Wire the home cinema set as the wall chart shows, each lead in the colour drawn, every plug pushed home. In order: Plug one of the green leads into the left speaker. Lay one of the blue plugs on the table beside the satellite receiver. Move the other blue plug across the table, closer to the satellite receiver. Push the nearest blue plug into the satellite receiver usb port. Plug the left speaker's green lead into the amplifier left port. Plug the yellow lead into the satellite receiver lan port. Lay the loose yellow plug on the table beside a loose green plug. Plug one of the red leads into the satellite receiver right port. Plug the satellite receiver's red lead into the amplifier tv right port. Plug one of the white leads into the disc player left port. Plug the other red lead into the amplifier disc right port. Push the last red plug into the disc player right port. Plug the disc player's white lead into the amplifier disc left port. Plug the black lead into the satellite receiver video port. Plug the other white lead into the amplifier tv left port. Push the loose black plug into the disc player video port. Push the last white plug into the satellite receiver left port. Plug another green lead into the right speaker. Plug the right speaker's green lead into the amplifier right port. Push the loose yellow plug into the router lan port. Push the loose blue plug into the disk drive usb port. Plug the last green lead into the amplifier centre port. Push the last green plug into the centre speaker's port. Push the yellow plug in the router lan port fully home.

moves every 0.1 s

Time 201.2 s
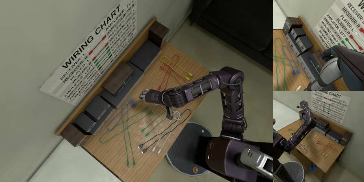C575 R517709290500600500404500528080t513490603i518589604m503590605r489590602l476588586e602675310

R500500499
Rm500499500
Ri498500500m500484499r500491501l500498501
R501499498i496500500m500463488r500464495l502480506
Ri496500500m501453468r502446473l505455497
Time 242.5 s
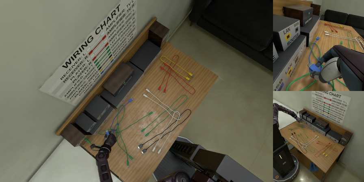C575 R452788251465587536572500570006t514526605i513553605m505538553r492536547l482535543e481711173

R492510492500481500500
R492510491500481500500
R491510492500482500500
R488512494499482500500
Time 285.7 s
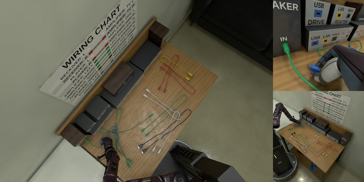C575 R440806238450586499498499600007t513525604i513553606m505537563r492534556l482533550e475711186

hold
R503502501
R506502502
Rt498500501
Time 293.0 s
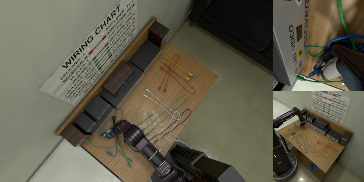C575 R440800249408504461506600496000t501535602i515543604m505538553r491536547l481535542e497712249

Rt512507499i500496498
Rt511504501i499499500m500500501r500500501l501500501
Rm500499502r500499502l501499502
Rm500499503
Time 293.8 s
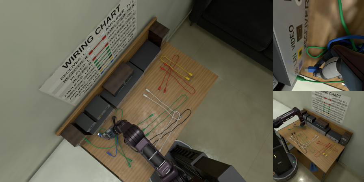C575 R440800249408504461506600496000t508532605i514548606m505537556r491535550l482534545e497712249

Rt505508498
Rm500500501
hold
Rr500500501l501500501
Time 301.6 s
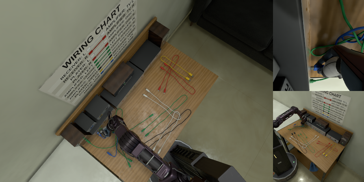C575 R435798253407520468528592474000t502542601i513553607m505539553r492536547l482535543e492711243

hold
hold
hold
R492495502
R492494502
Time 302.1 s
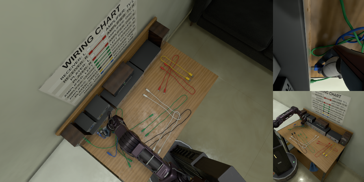C575 R435798254407520468529592474000t502543601i513553608m505539553r492536547l482535543e492711243

R492495502m500499500
hold
hold
R492495503
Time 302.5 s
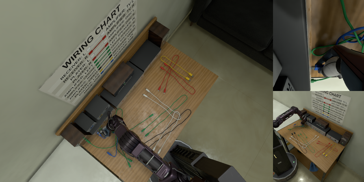C575 R435798254407520468529592474000t501544600i513554608m505539553r492536547l482535543e492711243

R491494504
hold
hold
hold
R491495503
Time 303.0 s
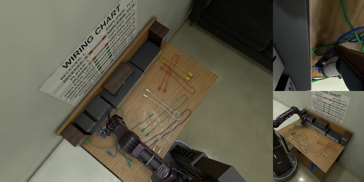C575 R434798254407520468529592474000t501544600i513554608m505540553r492536547l482535543e492711243

R491495504
R491495504
hold
hold
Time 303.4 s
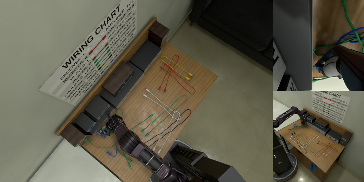C575 R434798254407520468529592474000t501545600i513555608m505540553r492536547l482535543e491711243

hold
R495497501t514518491i507462482l500501499
R498498499t514514494i506466485
R502498497t513512496i505469488
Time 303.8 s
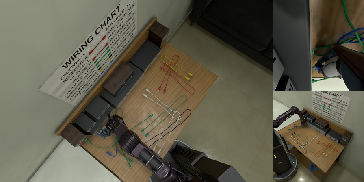C575 R434798254407519468528593474000t501543601i513553607m505539553r492536547l481535542e492711243

R506498495t513511496i504472489
R511498491t512511496i504475491
R514498489501500501500t512512496i502483493
R510499492t514507499i501491496
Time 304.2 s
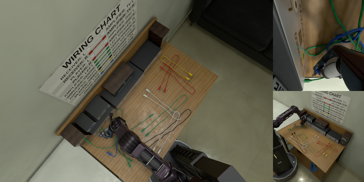C575 R439798251407518469527593475000t499540601i515541605m505539553r492536547l481536542e492708242

R504499496t514503501i500496498l501499501
Rm500499501r500500501
Rm500499502r500500502l501499502
hold
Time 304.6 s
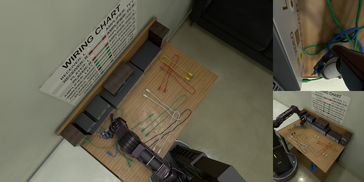C575 R439798250407518469527593475000t499538602i514543605m505538554r492536548l482534544e492708242

hold
R502499499
R508496494500499500500m500499502r500499501l500500501
R514492488499497499500i501495499
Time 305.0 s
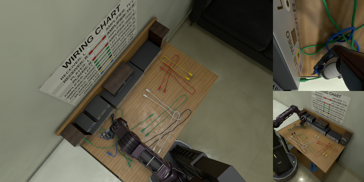C575 R441797249407518468527593475000t499538602i514543605m505537555r492535549l482534545e492707242

R520490482499492496500
R524490479499486493500
R524491479498484492500i501493497
R523492480499483491500t512508499i501492497
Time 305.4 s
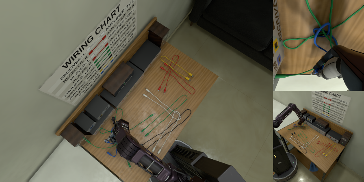C575 R451793240417526450540589480000t501536603i515544606m505537556r492535550l482534545e491701237

R521493481499482491500t512510498i501491496m500501499r500501499l500500499
R520494481500482491500t511511498i500491496m500501498r500501498
R518494482501483492500t511512497i500490496l500501498
R517494483501483492500t512513497i501489496m500500498r500501498
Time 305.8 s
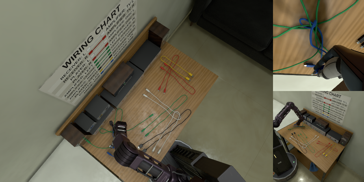C575 R460791232436536432555583493000t500536603i514543605m505538554r492536548l482535544e489697230

R517494484502482491500t513512498i502491497
R516494484503482491500t512511498i501492497
R515495484503483492500t513510498i501491496
R515495484503483493500t513509499i501492497
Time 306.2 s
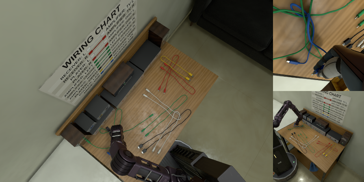C575 R467789225461546420564576512000t500536603i514543605m505538553r492537547l482535543e486695222

R515494484504483493500t513507499i501495498m500500501r500499501l501499501
R515494484505483493500r500499502
R515495483506483493500m500499502
R513496484506483494500t512507500i500494498l500500501
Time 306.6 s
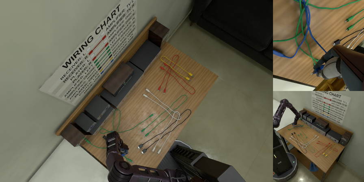C575 R474787218487555417566567534000t501536603i515544605m505537555r492535549l482534544e484692211

R506498488506483494500
R498502492506483495500
R488504500507483495500
R482505506507483496500
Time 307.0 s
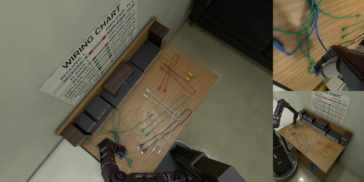C575 R473788217512563423559558556000t503534604i514545606m505537556r492536549l482534545e480695200

R480506509508483497500t509509498m500500501r500499501
R480506509508484497500
R480506509508484498500
R479506510508483499500
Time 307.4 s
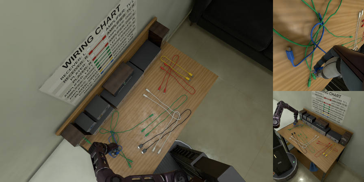C575 R464792221533570437544548576000t503533604i514545606m505537556r492535550l482534545e477703194

R479506510508483499500
R479507509509484500500
R479507510509484501500t508511498i501491497
R479507511508483501500t507510498i501492497m500500499
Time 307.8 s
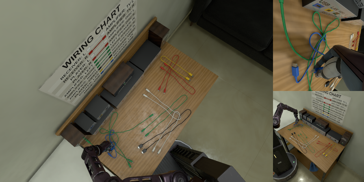C575 R455795227547576456524537590000t503533604i514545606m505537556r492535550l482534545e474712190

R478508511508483502500r500501499
R477509511508483503500
R476510512508483503500t507511498
R476512512508484504500t507512497i501490497
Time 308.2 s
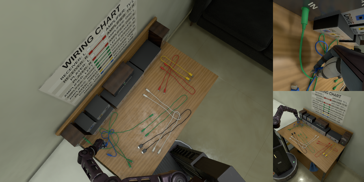C575 R445800233553582479498526597000t502534604i514545606m505537556r492535549l482534545e473721188

R482516509507486504500t507513496i501489496m500501499r500500499l500500499e499524494
R490517505505489503500t507514496i502487495m500501498r499500498e499523492
R497511502503494502500t507515496i502486494e500514494
Rt509513497i502489496m500500498r500501499l500501499
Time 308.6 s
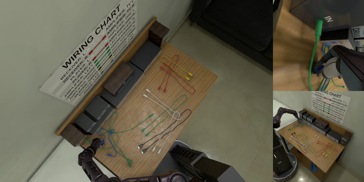C575 R440806235553584491485520597000t500535603i514542605m505538554r491535548l482534544e472730186

Rt510509499i501495498m500500499
R501499500t513507500m500500501r500500501l501500500
Ri499496499m500499503r500499502l501499502
Rt512509499i500495498
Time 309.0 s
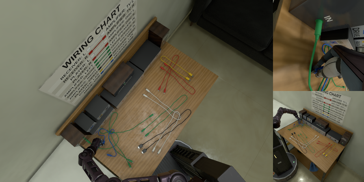C575 R440805235552585491485520597000t502533604i514544606m505537555r492535549l482534544e472730185

Rt510510498
hold
Ri501492498
Rt509512498i501491497m500500499
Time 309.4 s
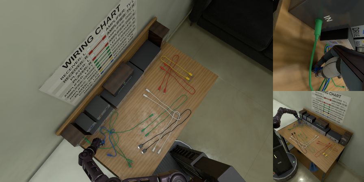C575 R440805235552585491485520597000t503533604i515544606m505537556r492535550l482534545e472730185

Rt508513497i501490496r500500499l500500499
Rt508514496i501489495m500501498r500501498
Rt507512497i501491496r500500499
Rt503504499i500497499m500499500
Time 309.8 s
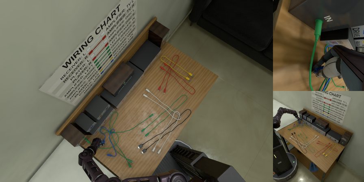C575 R440805235552585491485520597000t501535604i515544605m505538554r492535548l482534544e472730185

Rt501498501i500502501m500499501r500499501l500500501
Rt502496501i500504501r500500501
Rt502495500i500506500
Rt507485499i499517499m500500503r500500502l500500501
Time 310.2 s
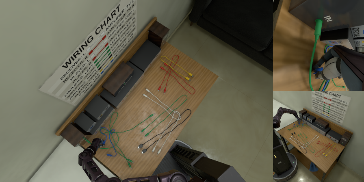C575 R440805235552585491485520597000t502529604i515546605m505537555r492535550l482534545e472730185

Rt510484498i497520498m500500505r500498503l500500502
Rt509490499i497520498m500500505r500498503l500500503
Rt505498500i497515499m500500502r500499503
Rt502502501i498509500m500500502
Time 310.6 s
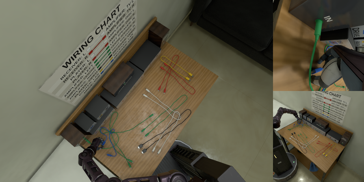C575 R440805235552585491485520597021t512518604i512565603m505536560r492533553l482534548e472730185

Ri499505501m500500502r500501502l501499502
Rt500502501i499502502
R501500500t500501500i500500502
Ri500499502r500500501
Ri500498501
Ri501497501
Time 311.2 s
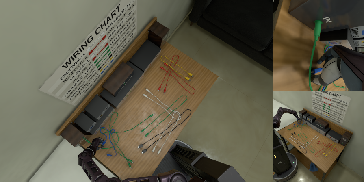C575 R440805235552585491485519597018t512520604i511564606m505536562r492534555l482533550e472730185

Ri501497501
Ri501496501
Ri501496500
Ri501495500
hold
Ri502495499
R501501499i502495499
R498495500499500501500i502495499
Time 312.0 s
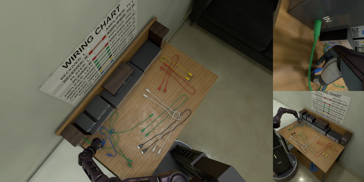C575 R440805235552585491485519597015t512520604i513559605m505536562r492534555l482533550e472730185

R496488501499499502500
R499486503499496507500i499499500
R503488504500493513500i499501500
R506490504499492515500
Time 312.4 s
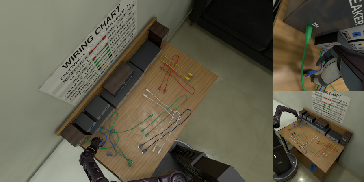C575 R439800237541591494476518595015t512520604i513558605m505536562r492534555l482533550e473722183

R507492504499492516500
R508494505498492516500i500501500
R508494505498491515500
R507495505497491515500
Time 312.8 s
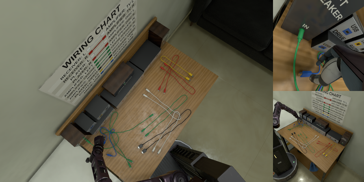C575 R441798239520598494460513591015t512520604i513559605m505536562r492534555l482533550e476708183

R507495504497492515500
R508495504496492515500
R508495505495492515500
R507496505495492515500
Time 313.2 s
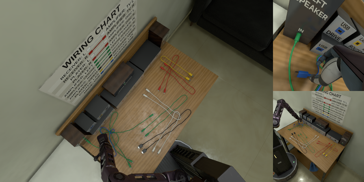C575 R444796241499599489447509584015t512520604i513559605m505536562r492534555l482533550e480695199

R507497505494492514500e516486552
R507497505494492514500e517492551
R507497505493491514500e518498550
R508497505492491514500e520501548
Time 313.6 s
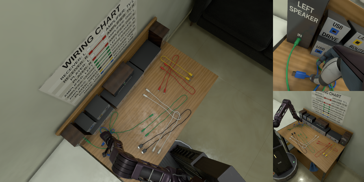C575 R446795243481596478435504576015t512520604i513559605m505536562r492534555l482533550e488690220

R508497505492492514500e521504545
R508496506492492513500e521506541
R509496506491492512500e518508534
R506498504494495508500
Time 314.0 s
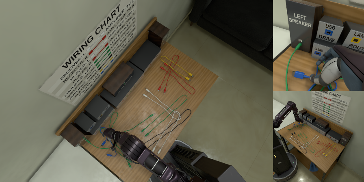C575 R449793245467587464426500568015t512520604i513559605m505536562r492534555l482533550e496692237

R502500501498498503500
hold
hold
R499499496500498500500t500501500i499499500
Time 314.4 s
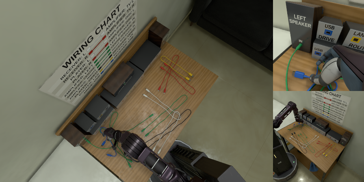C575 R449793245466587463426500567015t512520604i513559605m505536562r492534555l482533550e497693239

R497499493500496500500t500504500i500497500e497501497
R496500494500493500500t500501500i500499500e495502496
R497500497500491500500t501504499i501497499e497503499
R499499498500493500500t500499500i500500501
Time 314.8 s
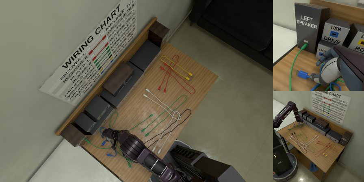C575 R447793243471586459419500558011t513523604i513556605m505536562r492534555l482533550e496694238

R501499499i499501500
hold
hold
R493506493500499500500e491507494
